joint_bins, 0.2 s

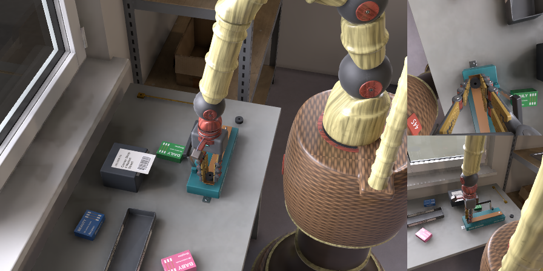R joints -12 13 43 112 1 12 114, 410 82 824, 0 0 -100, 98 -22 0, 26. Torso joints 257. Camera 233 1126 2098, 13 -68 -72, -99 -17 -1

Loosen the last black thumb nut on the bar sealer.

128 128 128 128 128 128 38 40 128
